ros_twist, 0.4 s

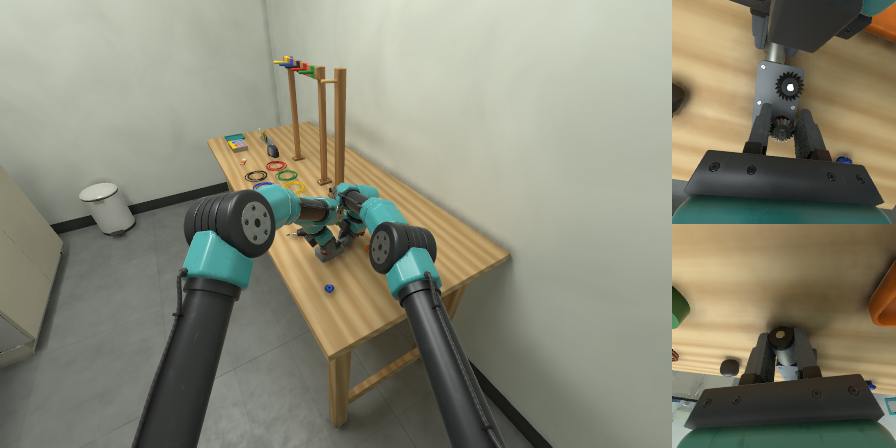R 844 -101 23, 1 31 -95, -84 -52 -17, 26. L 775 -28 56, 20 -32 -93, -85 -52 0, 30. Camera 56 -6 714, 79 -6 -62, -7 -100 0

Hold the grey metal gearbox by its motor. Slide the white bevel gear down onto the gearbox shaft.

right_twist: {linear: {x: 0.000, y: 0.000, z: 0.000}, angular: {x: 0.00, y: 0.00, z: 0.00}}
right_gripper: {position: 0.000}
left_twist: {linear: {x: 0.000, y: 0.000, z: -0.012}, angular: {x: 0.00, y: 0.00, z: 0.00}}
left_gripper: {position: 0.000}
